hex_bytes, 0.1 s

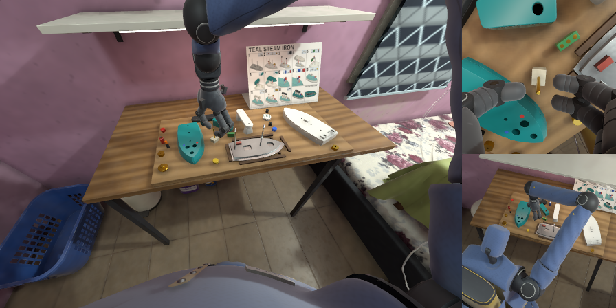R -70 402 488, -1 100 0, 79 1 -62, 33, tips 0 -29 159, 15 26 160, -15 28 160. Base. Head 3 48. Camera 479, 0 75 67, 100 0 0

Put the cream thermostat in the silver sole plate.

7FB8068627EC80D807C7C800800800800800800800800800800800800800800
